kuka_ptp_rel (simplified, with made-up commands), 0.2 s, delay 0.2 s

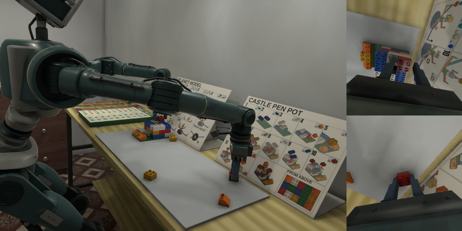R joints 87 52 -104 53 -82 76 -137, 545 -483 30, 0 0 -100, 68 73 0, 30. L joints 87 11 -89 65 87 -89 143, 549 35 93, 0 0 -100, 100 -3 0, 48. Torso joints 309. Base. Camera -106 -1029 441, 55 80 -26, 83 -55 8

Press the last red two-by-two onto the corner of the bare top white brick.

R: PTP_REL {A1 3.94, A2 1.34, A3 0.61, A4 4.04, A5 -0.94, A6 3.85, A7 3.80}
R: GRIP(0.0)
L: PTP_REL {A1 2.68, A2 0.77, A3 1.94, A4 -0.39, A5 1.38, A6 -3.32, A7 -2.11}
